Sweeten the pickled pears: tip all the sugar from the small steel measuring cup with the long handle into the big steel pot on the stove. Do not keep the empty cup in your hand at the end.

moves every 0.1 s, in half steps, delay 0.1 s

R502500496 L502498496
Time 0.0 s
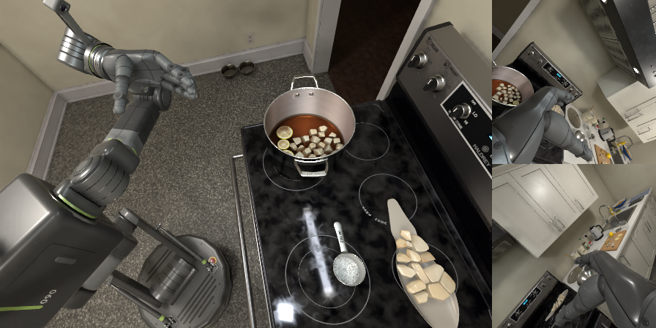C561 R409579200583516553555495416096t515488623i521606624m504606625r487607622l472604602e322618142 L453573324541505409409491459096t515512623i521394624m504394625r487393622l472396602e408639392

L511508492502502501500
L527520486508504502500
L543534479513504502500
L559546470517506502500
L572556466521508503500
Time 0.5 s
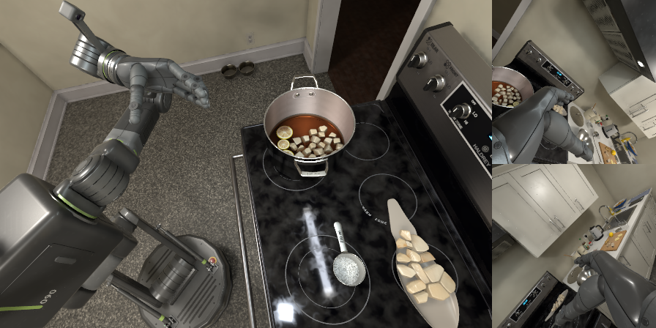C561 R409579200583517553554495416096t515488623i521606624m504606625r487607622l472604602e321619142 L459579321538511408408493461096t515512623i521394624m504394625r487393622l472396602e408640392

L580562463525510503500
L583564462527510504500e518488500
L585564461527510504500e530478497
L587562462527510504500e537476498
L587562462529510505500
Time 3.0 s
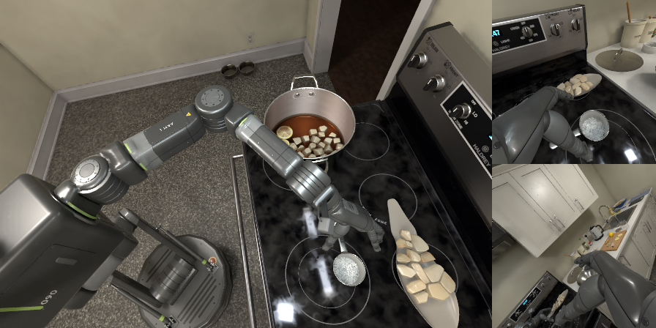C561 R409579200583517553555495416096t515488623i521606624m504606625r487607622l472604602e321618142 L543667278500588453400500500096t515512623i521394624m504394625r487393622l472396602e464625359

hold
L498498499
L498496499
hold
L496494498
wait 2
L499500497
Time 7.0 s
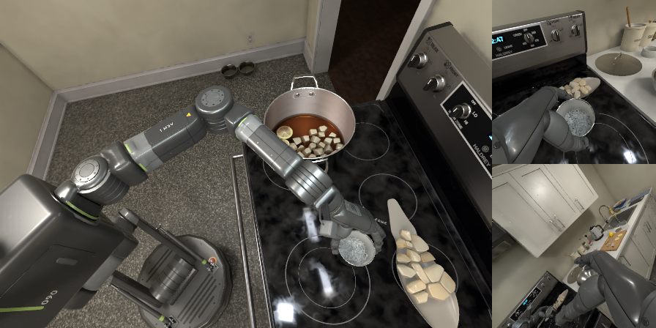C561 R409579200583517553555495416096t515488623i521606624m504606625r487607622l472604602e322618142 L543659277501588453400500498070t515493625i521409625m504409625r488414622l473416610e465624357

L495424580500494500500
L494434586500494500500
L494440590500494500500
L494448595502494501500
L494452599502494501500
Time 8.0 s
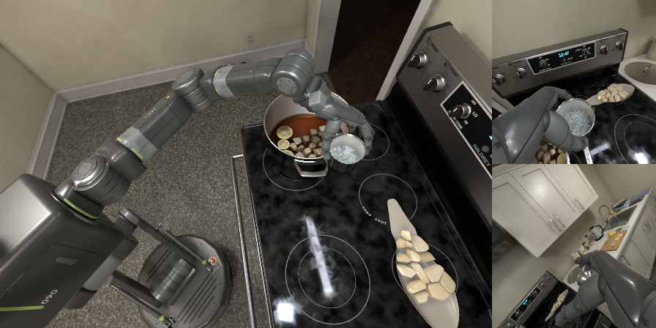C561 R409579200583517553555495416096t515488623i521606624m504606625r487607622l472604602e322618142 L541633328505588453401500488070t515493625i521409625m504409625r488414622l473415610e449623376

L495484607503496499500
L495488607502496501500
L495492607500496500500
L495496604
L495498604503500499500
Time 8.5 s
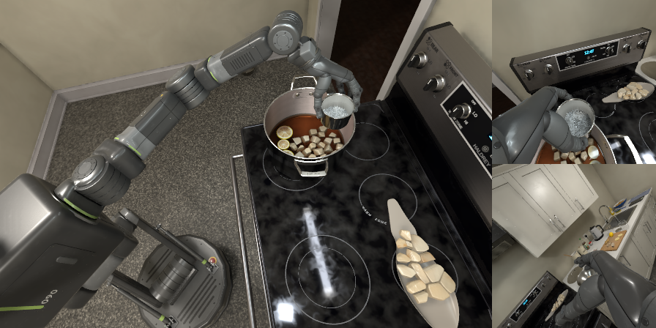C561 R409578200583517553555495416096t515488623i521606624m504606625r487607622l472604602e321618142 L540630357507588453401500485070t515494624i521409625m504409625r488414622l473416611e443623380

L496500600511510496500
L498504592520518492500
L498504574524522492500
L497504556522522491500
L500502538519518493500
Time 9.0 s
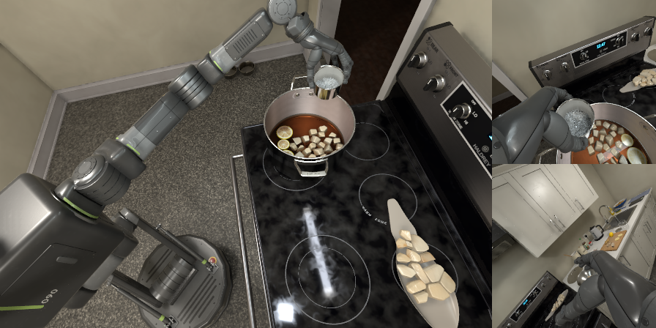C561 R409578200583517553554495416096t515488623i521606624m504606625r487607622l472604602e321619142 L539631382506593464400506498070t515494624i521409625m504409625r488414622l473416611e446622378

L499502526515514496500
L499498511508508497500
L499498502
hold
hold
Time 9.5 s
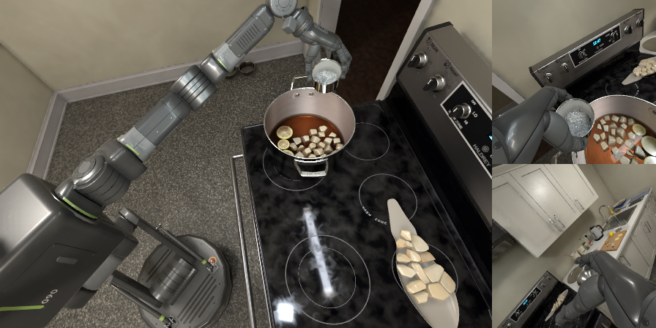C561 R409579200583517553554495416096t515488623i521606624m504606625r487607622l472604602e321619142 L539632387507595471401509507070t515494624i521409625m504410625r488414622l473416611e449621375

hold
hold
L500498496
hold
hold
hold
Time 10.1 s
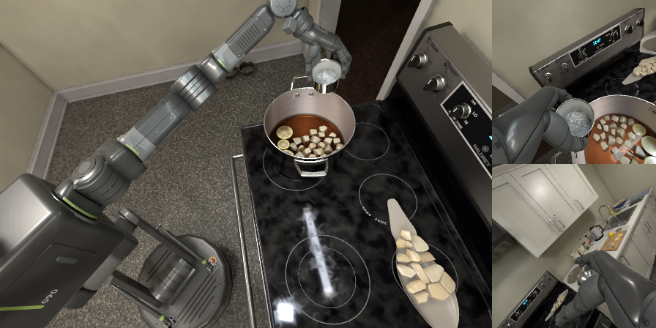C561 R409578200583517553555495416096t515488623i521606624m504606625r487607622l472604602e321619142 L539632387507595471401509507070t515494624i521409625m504410625r488414622l473416610e449621376

L498496495509508495500
L499496493517516493500
L499496493522524491500
L499496493524526492500
L499496493525528490500
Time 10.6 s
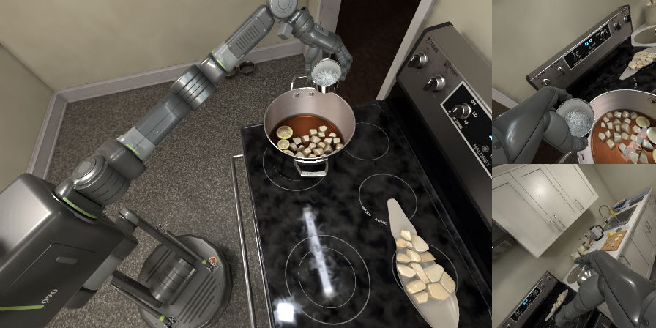C561 R409578200583517553555495416096t515488623i521606624m504606625r487607622l472604602e321619142 L539632387509598482403513521070t515494624i521409625m504410625r488414622l473415610e448621376

L499498493526528488500
L496498494526528488500
L496498494526528488500
L496498494525526485500
L496498494522526482500
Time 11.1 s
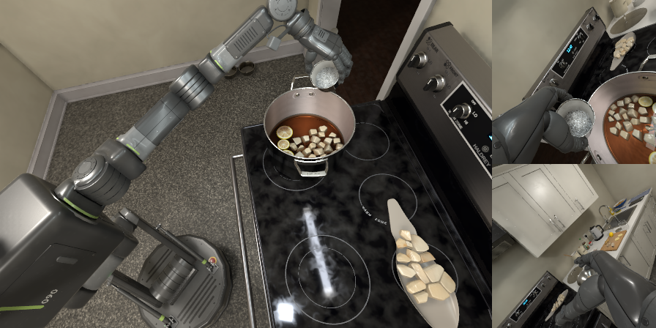C561 R409578200583517553555495416096t515488623i521606624m504606625r487607622l472604602e321619142 L539632387518598502414515548070t515494624i521409625m504410625r488414622l473415610e447622377

L495498496521526479500
L495498496521524479500t502480499
L495498496522524477500
L495500496520524476500
L495500496519522474500
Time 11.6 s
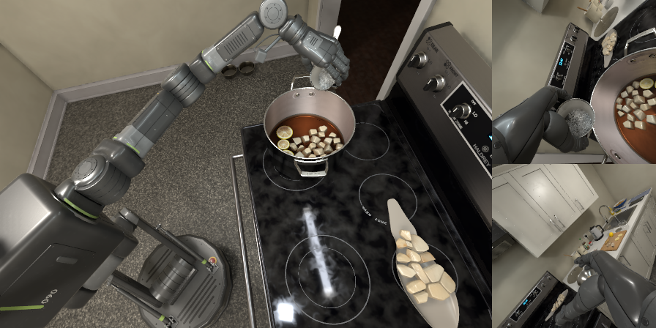C561 R409578200583517553555495416096t515488623i521606624m504606625r487607622l472604602e321619142 L539632387538591515431518570070t516494624i521409625m504410625r488414622l473415610e439624382

L495500496520520472500
L495500496522520473500
Re503496499 L495500496522518473500e469522514
L495500496520518472500
L495500496520516472500
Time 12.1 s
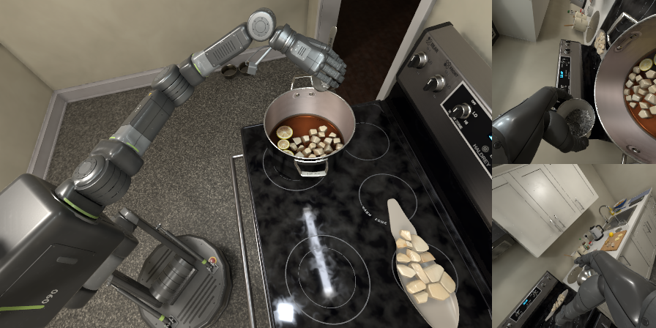C561 R409579200583517553555495416096t515488623i521606624m504606625r487607622l472604602e321618142 L539633387563575522449518584070t516494624i521409625m504410625r488414622l473415610e430628387

L497500496521514470500
L497502496521514470500t499480499
L497502496523514471500
L497502496522512473500
L497502496521510475500
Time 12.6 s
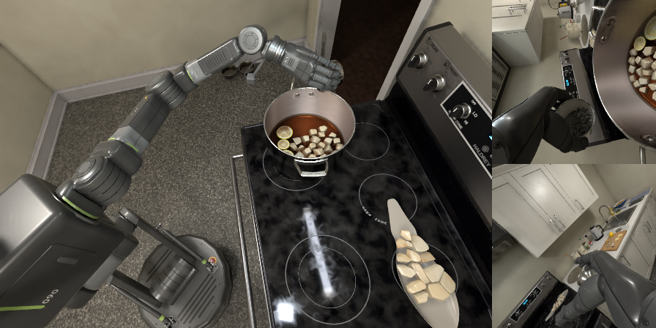C561 R409578200583517553555495416096t515488623i521606624m504606625r487607622l472604602e321618142 L539632387583550524465512593070t515494624i521409625m504410625r488414622l473414610e421634390

L499502497519508474500
L500502496518508476500
L500502496520506476500
L499502497522506477500
L499502497519506478500t501478498i500514500m500508499r500502500l500500499
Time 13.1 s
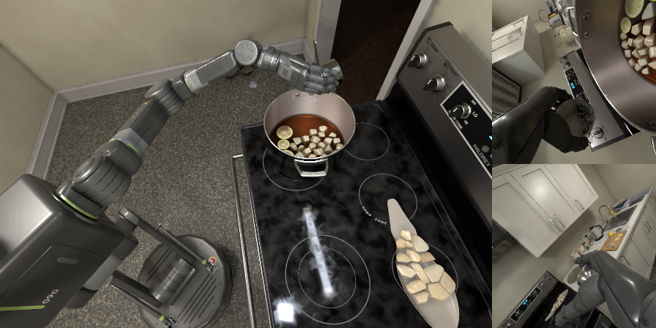C561 R409578200583517553555495416096t515488623i521606624m504606625r487607622l472604602e321618142 L539633387593525525473502596070t515494624i521409625m504410625r488414622l473414610e417642390

L499500497519504478500
L499502497521504479500
L500502496520504481500
L500502496522502482500
L500500496523502480500
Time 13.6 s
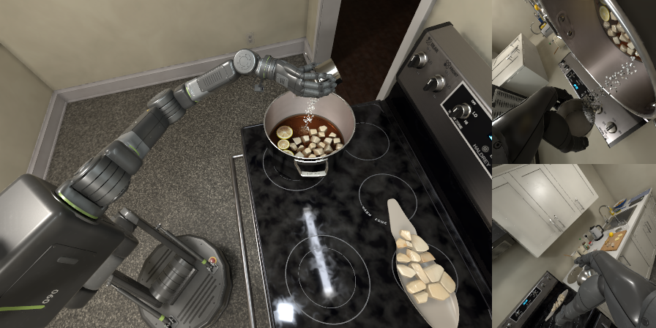C561 R409578200583517553555495416096t515488623i521606624m504606625r487607622l472604602e321618142 L539633387597502524476489597069t515494624i521409625m504410625r488415622l474417611e415650388

L501500498523502480500
L501502498524502483500
L501502498526500483500
L501502498525500485500
L501500498524500487500
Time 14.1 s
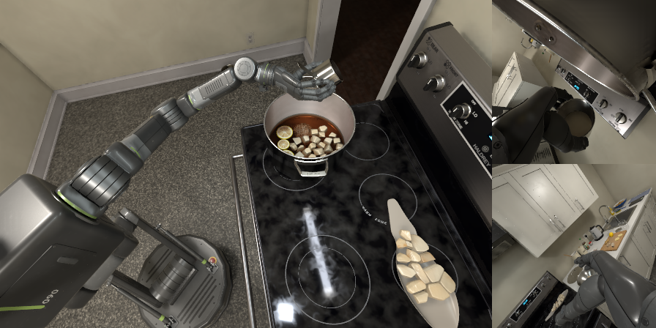C561 R409578200583517553555495416096t515488623i521606624m504606625r487607622l472604602e321618142 L539633387596481521474472592069t515494624i522409625m504410625r488415622l474417611e415657385

L501500498521500488500
L501500498518500491500
hold
hold
L500498496502500501500
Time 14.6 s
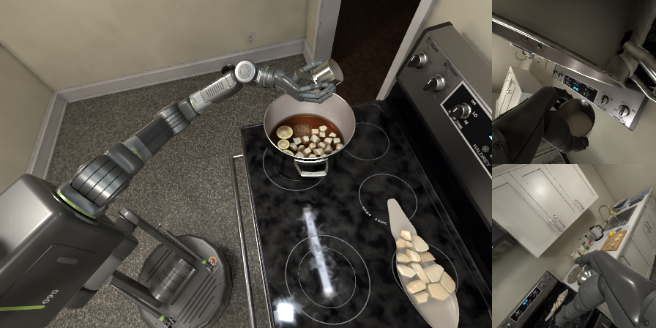C561 R409578200583517553555495416096t515488623i521606624m504606625r487607622l472604602e321618142 L539633387594470518471461588069t515494624i522409625m504410625r488415622l474417611e416661384

hold
hold
hold
hold
hold
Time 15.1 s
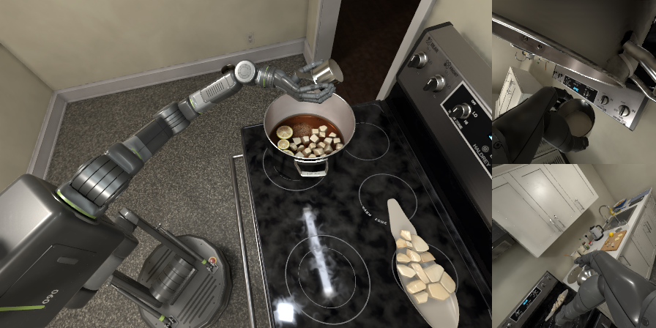C561 R409578200583517553555495416096t515488623i521606624m504606625r487607622l472604602e321618142 L539633387594471517472460587069t515494624i522409625m504410625r488415622l474417611e416660384

L499496497489500504500
L500494496478500509500
L500492496473500516500
R500500496 L500492496469500518500
L500494496467500522500
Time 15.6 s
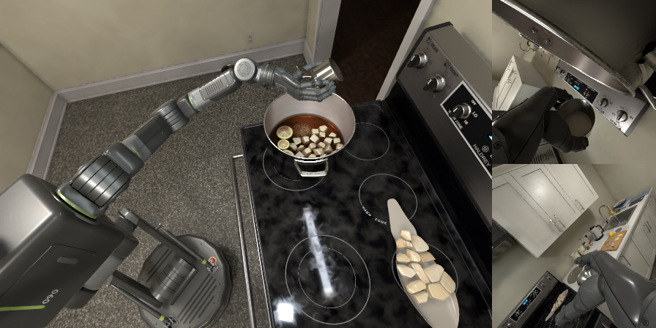C561 R409578200583517553555495416096t515488623i521606624m504606625r487607622l472604602e321618142 L539633387596482521474472593069t515494624i522409625m504410625r488415622l474417611e415658385

L500494496468500525500
L501492494472500526500
L501490489472498526500
L502490483474496527500
L502490477474496527500
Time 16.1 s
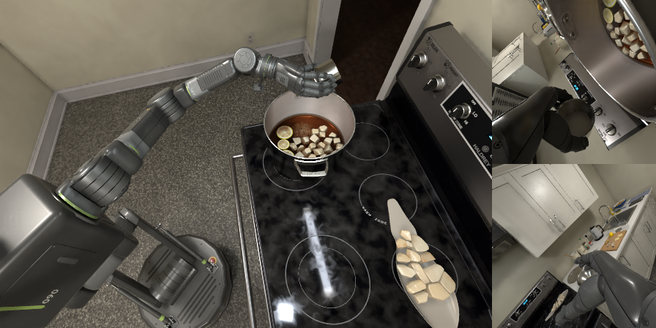C561 R409579200583517553555495416096t515488623i521606624m504606625r487607622l472604602e321618142 L539633386597511523477494597069t515494624i522409625m504410625r488415622l474417611e416649388

L503488470475496530500
L504488464475496530500
L503488457476494531500
L504490455478492532500
L505488449478492532500
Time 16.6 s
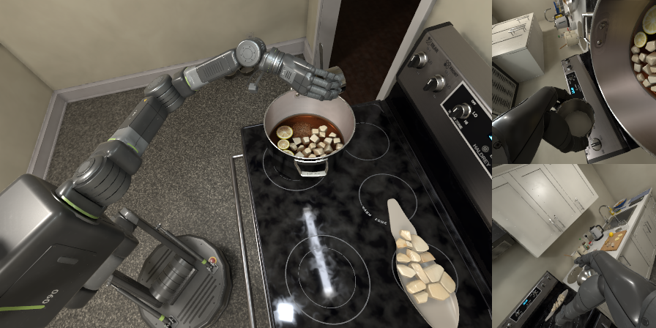C561 R409579200583517553555495416096t515488623i521606624m504606625r487607622l472604602e321618142 L539632377588541522472508596069t515494624i521409625m504410625r488415622l473417611e419637390

L504490444478492532500
L504490440478490532500
L507490435478488532500
L507492430479486530500
L506494427481486531500
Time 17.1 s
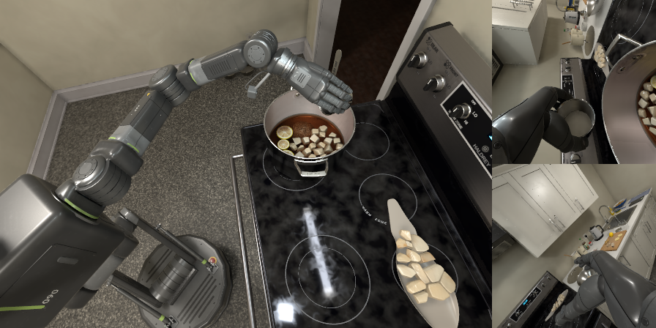C561 R409579200583517553554495416096t515488623i521606624m504606625r487607622l472604602e321618142 L540631363570569518460517590069t515494624i521409625m504410625r488415622l473416611e427628388

L506496423481486531500
L508498419481484531500
L508500415480482528500
L508502413480482528500
L508506410480480528500
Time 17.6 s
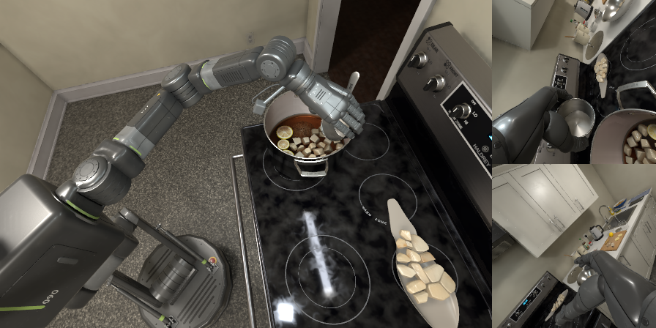C561 R409579200583517553554495416096t515488623i521606624m504606625r487607622l472604602e321618142 L540632342546588512442519580069t515494624i521409625m504410625r488415622l473416611e440624382

L508510409480478528500
L507516408481478526500
L506518405480478524500e542490463
L506522405479476521500e540492464
L505526407479474521500e535494464
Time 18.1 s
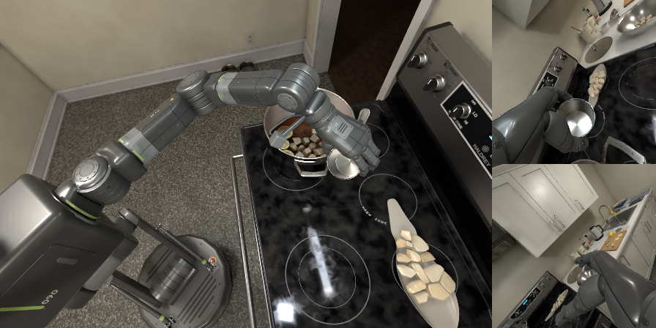C561 R409578200583517553554495416096t515488623i521606624m504606625r487607622l472604602e321618142 L542636317522598502424516563069t515494624i521409625m504410625r488415622l473416611e453622372

Re508504497 L505532411478474518500e533500469
L505534411475474515500e529502472
L504538418475474515500e524504474
L502540421475474515500e522506473
L502544428473472514500e521506475
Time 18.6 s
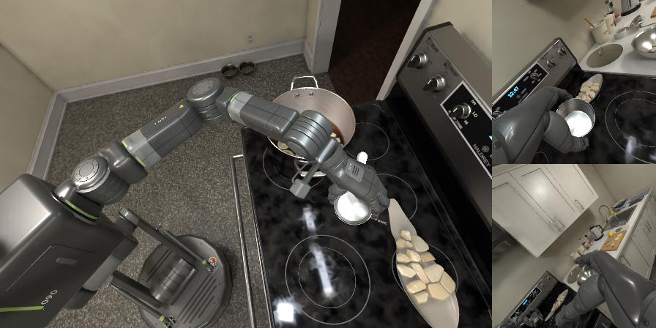C561 R409579200583517553555495416096t515488623i521606624m504606625r487607622l472604602e322619142 L543646294507598484409513540069t515494624i521409625m504410625r488415622l473415611e461622364

L502550432473472514500
L501552438475474515500
L500556445475474515500
L502556454475472515500
L500560458478474514500
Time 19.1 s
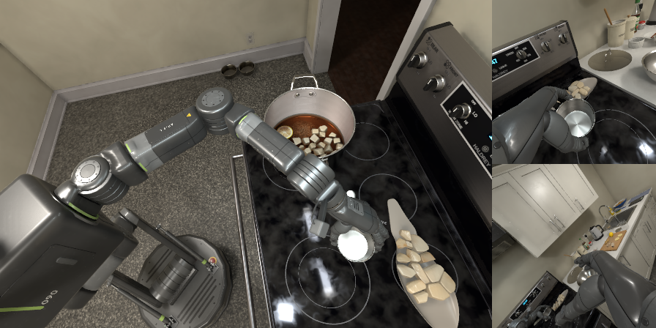C561 R409579200583517553555495416096t515488623i521606624m504606625r487607622l472604602e322619142 L543661277501593463401506513069t515494624i521409625m504410625r488415622l473415610e465625357

L501570461484480510500
L499582464490488506500
L498582472
L498572481e508516484
L500552491
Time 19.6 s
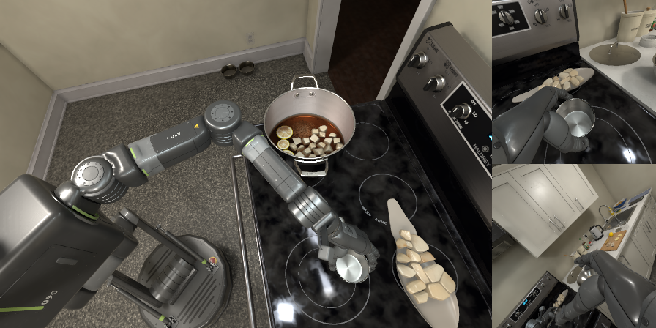C561 R409579200583517553555495416096t515488623i521606624m504606625r487607622l472604602e322619142 L543681267499588453400500501069t515494624i521409625m504410625r488415622l473415610e468631352

L499536497
L498516499
L497504501
hold
hold
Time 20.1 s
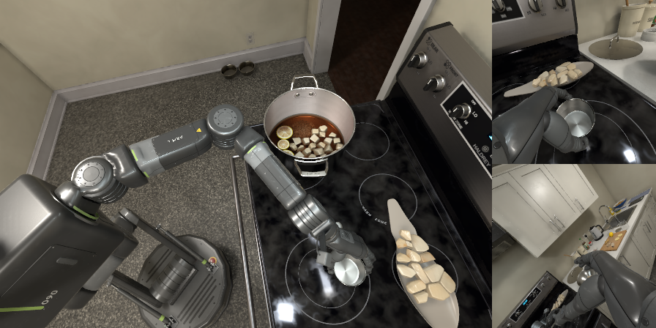C561 R409579200583517553555495416096t515488623i521606624m504606625r487607622l472604602e322619142 L543688267500588453400500501069t515494624i521409625m504410625r488415622l473415610e469633350

hold
hold
L499496502
hold
hold
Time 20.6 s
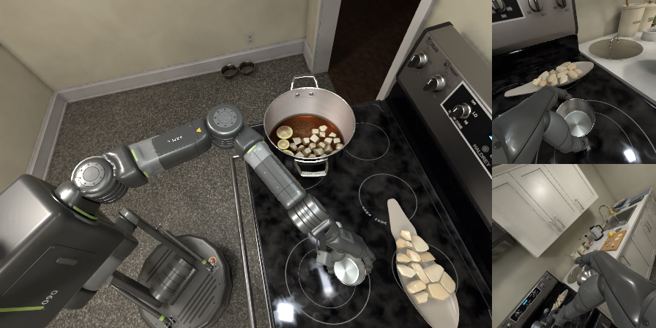C561 R409579200583517553555495416096t515488623i521606624m504606625r487607622l472604602e322619142 L543688267500588453400500501069t515494624i521409625m504410625r488415622l473415610e469633350

hold
hold
Lt500484499i499510500m501505500
Lt500495500i500503500m500502500l500499500
L497498501t500501500i500499500m500499500r500499500
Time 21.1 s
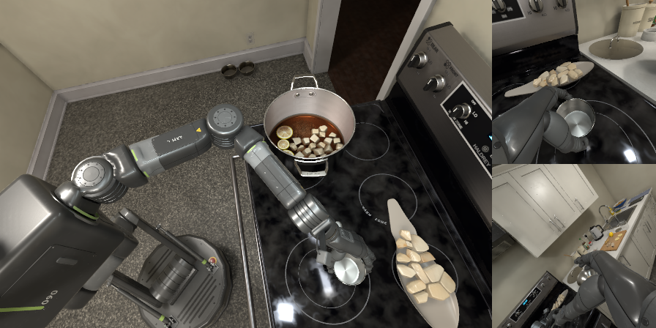C561 R409579200583517553555495416096t515488623i521606624m504606625r487607622l472604602e322619142 L543688267500588453400500501070t515494624i521409625m504410625r488415622l473415610e469633350

Lt500501500i500499500m500499500r500498500l500498500
Lt500501500i500498500m500498500r500497500l500498499
Lt500502500i500498500m500497500r500497500l500497499
Lt500507500i500494500m500494500r500492500l499492497
Lt500512500i500489500m500489500r500487500l499487495
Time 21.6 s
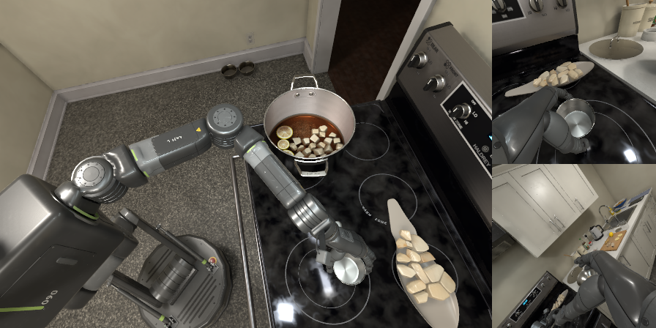C561 R409579200583517553555495416096t515488623i521606624m504606625r487607622l472604602e322619142 L543688267500588453400500501076t515497624i521406625m504407625r488412622l474415610e469633350

Lt500511500
Li500497500m500495500r500491500
Lr500495500l499493497
hold
L500494500l499493497
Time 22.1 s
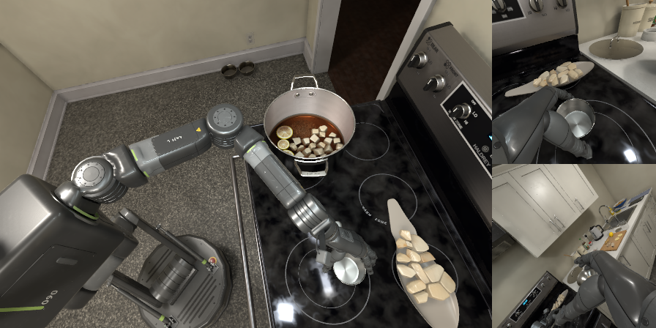C561 R409579200583517553555495416096t515488623i521606624m504606625r487607622l472604602e322619142 L543688267500588453400500501096t515509624i522397625m504397625r487397622l473404606e469633350

L498478508
L498460517
L499440526
L497424530
L497408534l500499500
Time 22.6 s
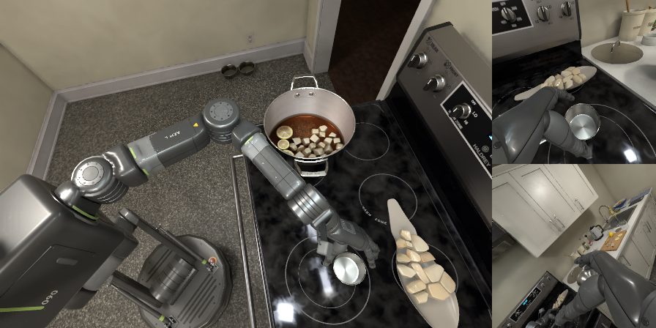C561 R409579200583517553555495416096t515488623i521606624m504606625r487607622l472604602e322619142 L543679271500588453400500501096t515509624i522397625m504397625r487397622l472398604e468631353

L497400534500500500500
L500402529
L500410522
L499430515
L499448511e498482504
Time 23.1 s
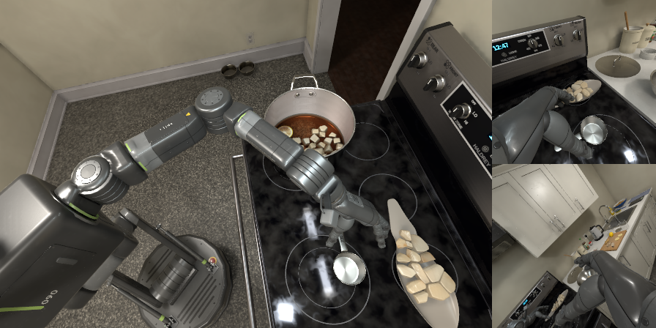C561 R409579200583517553555495416096t515488623i521606624m504606625r487607622l472604602e322619142 L543654279500588453400500501096t515509624i522397625m504397625r487397622l472399604e465626358

L498470504
hold
hold
hold
hold
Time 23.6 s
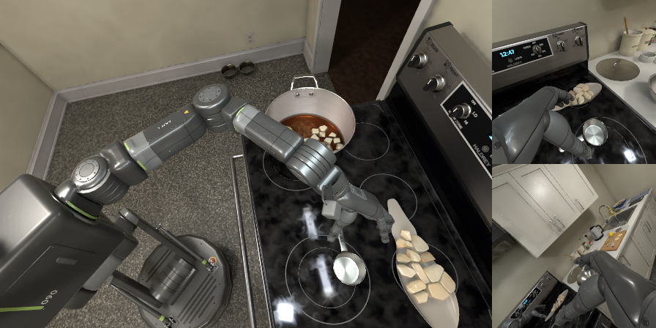C561 R409579200583517553555495416096t515488623i521606624m504606625r487607622l472604602e322619142 L543649280500588453400500501096t515509624i522397625m504397625r487397622l472399604e465623359

hold
L498498499
hold
hold
hold
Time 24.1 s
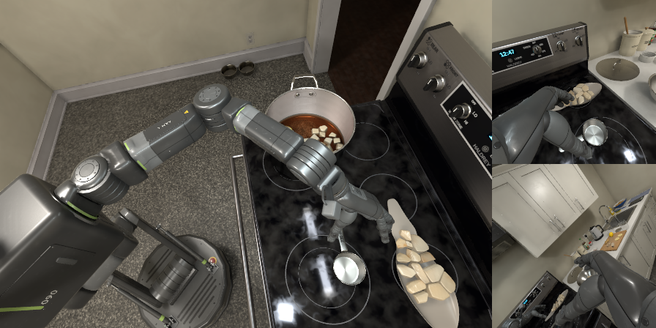C561 R409579200583517553555495416096t515488623i521606624m504606625r487607622l472604602e322619142 L543649280500588453400500501096t515509624i522397625m504397625r487397622l472399604e465623359

hold
hold
hold
hold
hold
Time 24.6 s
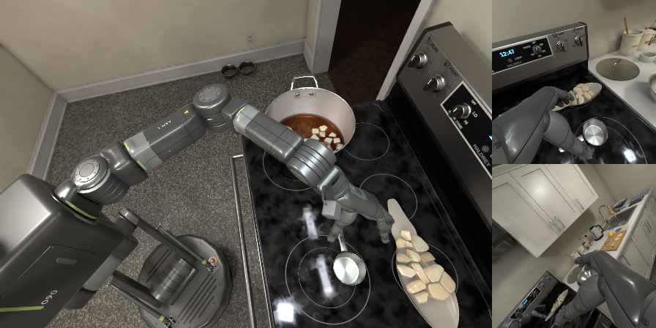C561 R409579200583517553555495416096t515488623i521606624m504606625r487607622l472604602e322619142 L543650280500588453400500501096t515509624i522397625m504397625r487397622l472399604e465623359

hold
hold
hold
hold
hold
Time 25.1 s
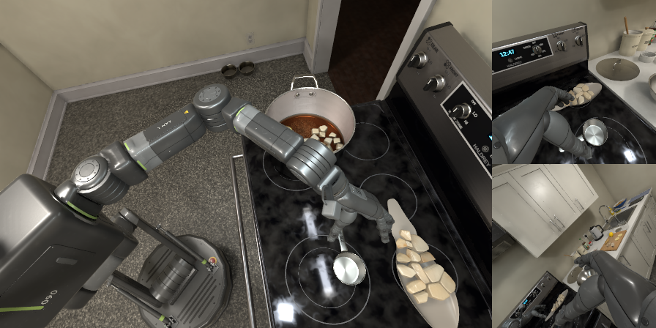C561 R409579200583517553555495416096t515488623i521606624m504606625r487607622l472604602e322619142 L543650280500588453400500501096t515509624i522397625m504397625r487397622l472399604e465623359

hold
hold
hold
hold
hold
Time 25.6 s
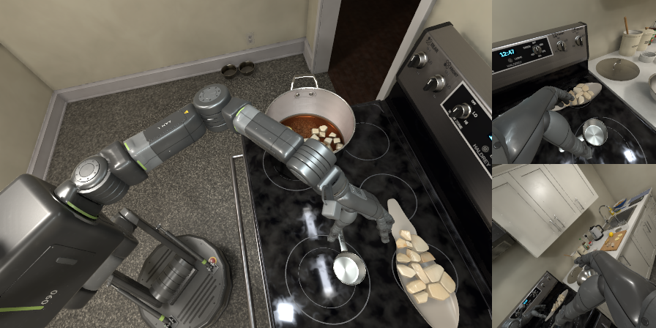C561 R409579200583517553555495416096t515488623i521606624m504606625r487607622l472604602e322619142 L543650280500588453400500501096t515509624i522397625m504397625r487397622l472399604e465623359

hold
hold
hold
hold
hold
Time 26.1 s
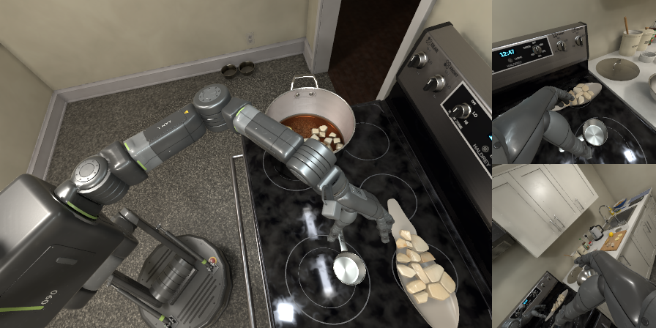C561 R409579200583517553555495416096t515488623i521606624m504606625r487607622l472604602e322619142 L543650280500588453400500501096t515509624i522397625m504397625r487397622l472399604e465623359

done
